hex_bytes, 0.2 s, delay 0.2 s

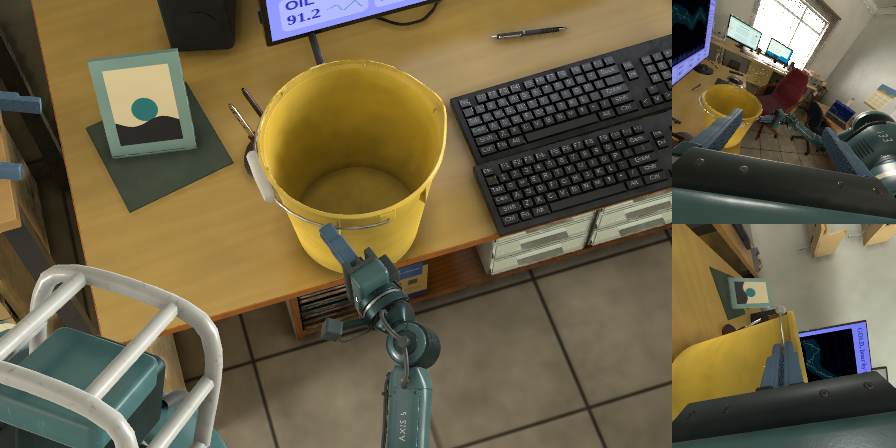R -80 1420 747, -55 1 84, -3 -100 0, 4. L -444 1142 747, 99 16 -4, 0 -26 -97, 110. Camera 1662, -4 88 47, 100 5 0

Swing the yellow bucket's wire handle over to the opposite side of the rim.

7FD8468017E68028C7FFF800800800800800800000
